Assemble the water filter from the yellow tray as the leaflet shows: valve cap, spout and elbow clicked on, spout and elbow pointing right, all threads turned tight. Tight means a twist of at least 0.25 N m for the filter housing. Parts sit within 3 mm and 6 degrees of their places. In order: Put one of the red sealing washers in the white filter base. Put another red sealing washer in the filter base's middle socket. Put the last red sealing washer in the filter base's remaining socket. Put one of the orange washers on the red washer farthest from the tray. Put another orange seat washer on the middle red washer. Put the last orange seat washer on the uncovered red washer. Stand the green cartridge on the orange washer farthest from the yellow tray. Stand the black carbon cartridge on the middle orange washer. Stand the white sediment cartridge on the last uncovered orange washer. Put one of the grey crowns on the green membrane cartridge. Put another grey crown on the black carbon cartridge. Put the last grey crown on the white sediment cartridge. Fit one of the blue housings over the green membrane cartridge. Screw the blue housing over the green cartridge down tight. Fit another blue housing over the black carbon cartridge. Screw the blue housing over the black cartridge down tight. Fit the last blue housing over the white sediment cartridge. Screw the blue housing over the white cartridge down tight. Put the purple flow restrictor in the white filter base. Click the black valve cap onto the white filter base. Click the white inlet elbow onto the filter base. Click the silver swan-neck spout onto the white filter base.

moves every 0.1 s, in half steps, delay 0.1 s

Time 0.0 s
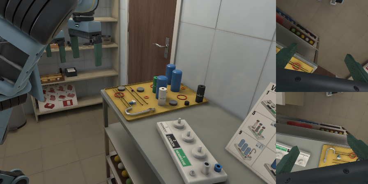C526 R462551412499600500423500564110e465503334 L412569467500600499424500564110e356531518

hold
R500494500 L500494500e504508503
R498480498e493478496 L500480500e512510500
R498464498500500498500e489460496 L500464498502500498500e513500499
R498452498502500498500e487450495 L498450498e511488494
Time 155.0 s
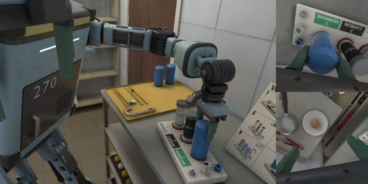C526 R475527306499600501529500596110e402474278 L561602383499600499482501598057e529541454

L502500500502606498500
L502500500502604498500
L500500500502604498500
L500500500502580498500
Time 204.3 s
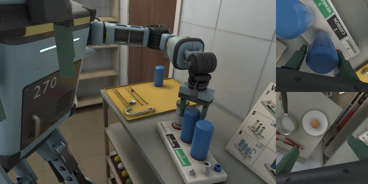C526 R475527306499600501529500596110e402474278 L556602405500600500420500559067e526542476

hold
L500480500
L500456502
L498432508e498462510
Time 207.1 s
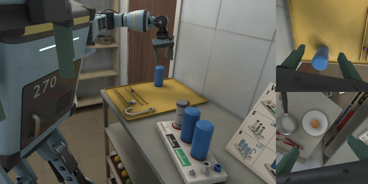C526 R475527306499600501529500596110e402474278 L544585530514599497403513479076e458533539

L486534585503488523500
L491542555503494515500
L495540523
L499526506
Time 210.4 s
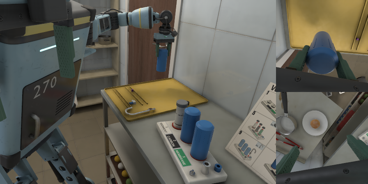C526 R475527306499600501529500596110e402474278 L542578535500600500405500467057e464533538

L509446410500484500500
L508458404498480502500
L507468399498478502500
L508476395500478500500
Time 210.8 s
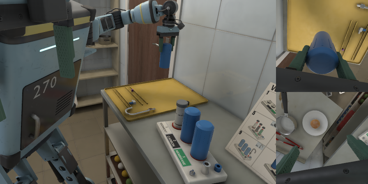C526 R475527306499600501529500596110e402474278 L543567514500600500411500455057e471532536

L510482394500476500500
L510490394500474500500
L508494393500474500500
L508496393498474500500e558494469
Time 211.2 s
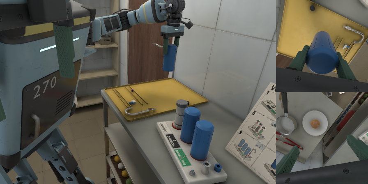C526 R475527306499600501529500596110e402474278 L545564491500600501420500440057e482532531

L510498394498474500500e559490463
L510498394500474500500
L508500393500476500500
L508502393500476500500
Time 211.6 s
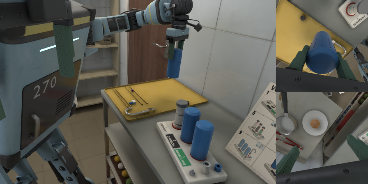C526 R475527306499600501529500596110e402474278 L547563467500600500434500425057e495531523

L508500393498476500500
L508500393498480500500
L510502394500482498500e556490430
L509512400500484498500e550492429
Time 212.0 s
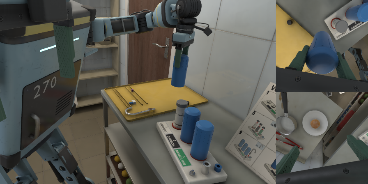C526 R475527306499600501529500596110e402474278 L549564444499600500447500415057e510531509

L507520407500486500500e543500433
L505530438500492500500
L503532466498496500500
L500520490
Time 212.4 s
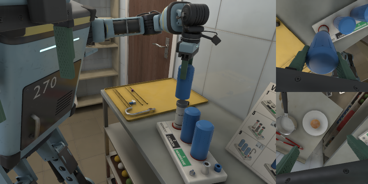C526 R475528306499600501529500596110e402474278 L551569427500600501454500411057e519530496

hold
L500500500
hold
hold
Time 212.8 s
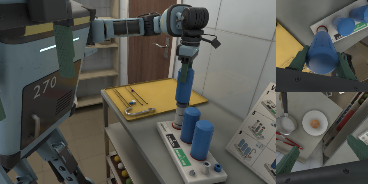C526 R475527306499600501529500596110e402474278 L550571426500600499455499411057e519532495

hold
L500508502
L502516502
L502520500
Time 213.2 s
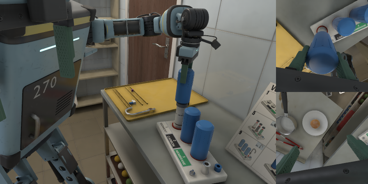C526 R475527306499600501529500596110e402474278 L550572426500600500455499411057e519532495

L502520500
L500530500
L498542500
L500560500
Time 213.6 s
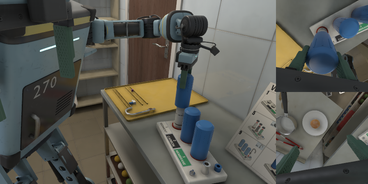C526 R475527306499600501529500596110e402474278 L551578426500600500455499411057e519534496

L500570500
L500572500
L500564500
L500546500
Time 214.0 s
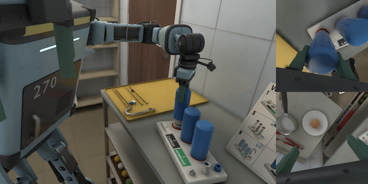C526 R475527306499600501529500596110e402474278 L551593426499600500455499411057e518541496

L500528500
L500518500
L498516500
hold
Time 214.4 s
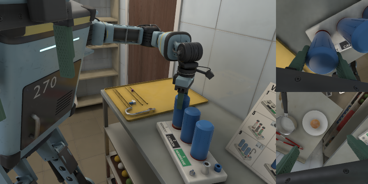C526 R475527306499600501529500596110e402474278 L551600426500600499455499411057e518544496

L498504502
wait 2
L500502502502516500500
L500502500502536500500e502492498
L500502500502564500500
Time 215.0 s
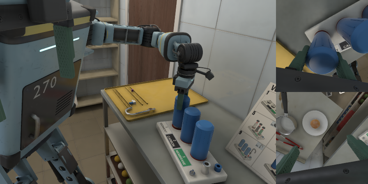C526 R475528306499600501529500596110e402474278 L551600426500600499451499413057e518545496

L500502502502588500500
L500502502502600500500
L500502500502602500500
L502502500502602500500
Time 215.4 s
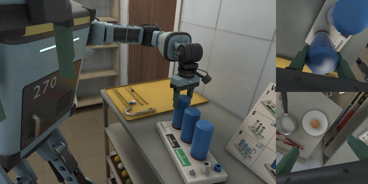C526 R475528306499600501529500596110e402474278 L551600426500600499410499457057e518543496

L502502500502604498500e502492498
L502502500502604498500
L502502500502602498500
L500502500502602498500
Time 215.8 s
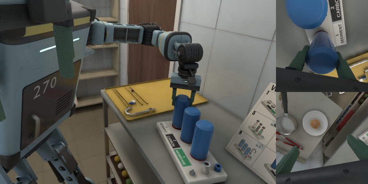C526 R475528306499600501529500596110e402474278 L551600426499600499406500533057e518542496

L500502500502602498500
L500502500500602498500
L500502500500604500500e500492498
L500502500500602500500
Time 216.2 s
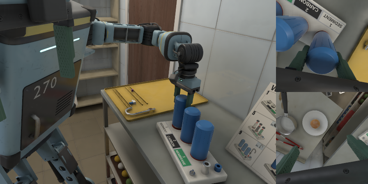C526 R475527306499600501529500596110e402474278 L551600426500600499457500590057e518542496

L500502500500602500500
L500502500500602500500
L500502500500604500500
L500502500500602500500
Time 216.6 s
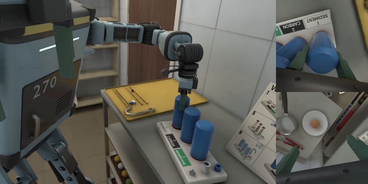C526 R475528306499600501529499596110e402474278 L551600426499600499533501594057e518541496

L500502500500596500510e502492498
L500502500500560500500
hold
L502498500500502498500
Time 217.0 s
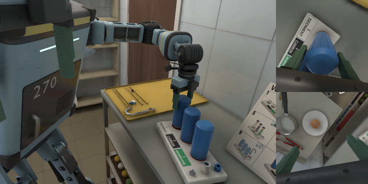C526 R475528306499600501529500596110e402474278 L551601426499600500583501556067e519540496

L500498500500492498500
L500500500500454500500
L500500500500414500500
L500500500500398500500
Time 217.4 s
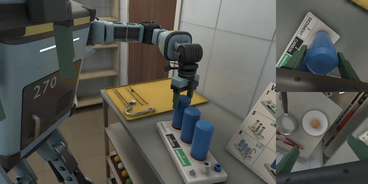C526 R475527306499600501529500596110e402474278 L551600426500600500574500567067e519541496

L500500500500394500500
L500500502500392500500e500500500
L500500500498394500500
L500500500498394500500
